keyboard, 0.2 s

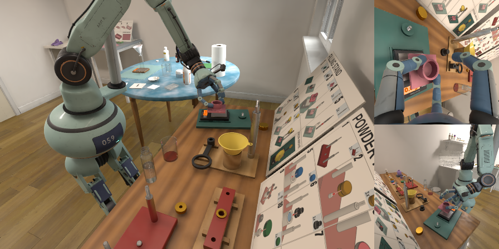R 100 364 752, 41 57 -71, -60 -41 -68, 54, tips 0 -32 147, 37 21 147, -26 15 146. Base. Camera 463, -3 53 85, 100 6 0

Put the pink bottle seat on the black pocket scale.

> d10 f5 w9 q1 x15
